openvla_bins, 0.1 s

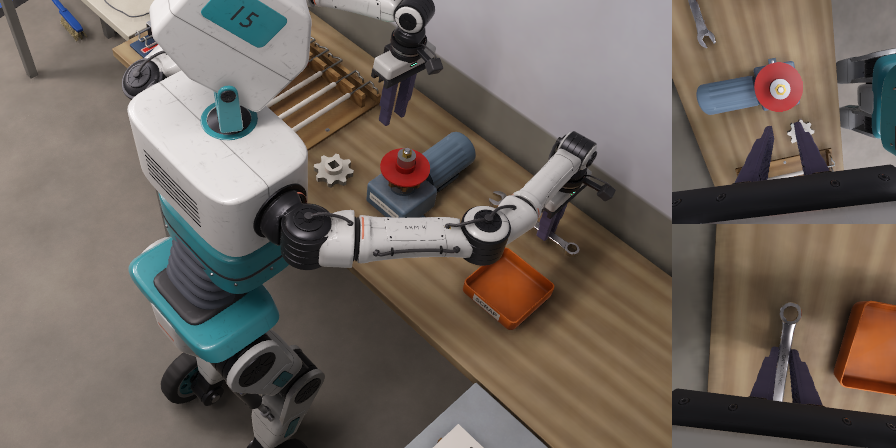R 462 13 1827, -2 60 80, -71 55 -43, 19. L 119 -231 1752, -11 63 77, -75 45 -48, 34. Base. Camera 1495, 2 -60 -80

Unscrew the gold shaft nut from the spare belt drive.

128 131 132 128 128 128 0 131 131 126 128 148 149 68 128 128 128
